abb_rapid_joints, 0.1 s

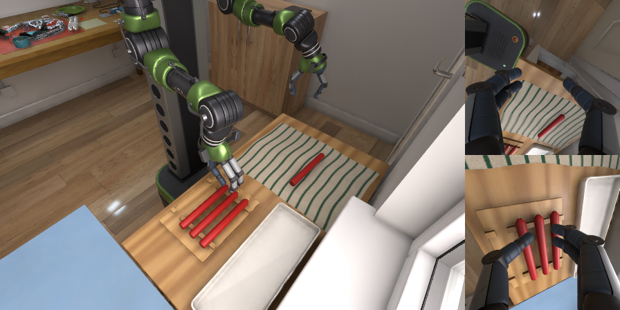R joints 8 -6 100 -3 -111 -10, 438 -267 74, 38 2 -93, 93 2 38, 28, tips 0 -23 145, 12 22 146, -12 22 146. L joints -10 -24 119 -25 -64 -139, 369 214 112, 0 0 -100, 89 45 0, 66, tips 0 42 145, 12 -40 146, -12 -40 146. Torso joints 718. Base. Camera 733 -570 626, -47 51 -72, 72 69 2
T_ROB_R: MoveAbsJ [8.2,-6.0,99.8,-2.7,-111.3,-10.5], vmax, fine, tool0;
T_ROB_R: g_MoveTo 27.5;
T_ROB_R: Set_thumb [0.0,-22.7,145.4];
T_ROB_R: Set_index [11.5,21.9,146.4];
T_ROB_R: Set_middle [-11.5,21.9,146.4];
T_ROB_L: MoveAbsJ [-9.6,-23.5,119.0,-25.1,-63.9,-139.0], vmax, fine, tool0;
T_ROB_L: g_MoveTo 65.5;
T_ROB_L: Set_thumb [0.0,42.2,145.3];
T_ROB_L: Set_index [11.5,-40.5,146.4];
T_ROB_L: Set_middle [-11.5,-40.5,146.4];
Set_torso [717.5];
Set_base [0.0,0.0,0.0];

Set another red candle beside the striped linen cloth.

T_ROB_R: MoveAbsJ [18.0,-7.2,101.1,-6.6,-110.5,-21.4], vmax, fine, tool0;
T_ROB_R: Set_thumb [0.0,-23.0,145.5];
T_ROB_R: Set_index [11.5,22.0,146.4];
T_ROB_R: Set_middle [-11.5,22.0,146.3];
T_ROB_L: MoveAbsJ [-9.6,-23.5,119.0,-25.1,-64.0,-139.0], vmax, fine, tool0;
T_ROB_L: g_MoveTo 66.2;
T_ROB_L: Set_thumb [0.0,42.6,145.2];
T_ROB_L: Set_index [11.5,-41.0,146.2];
T_ROB_L: Set_middle [-11.5,-41.0,146.2];
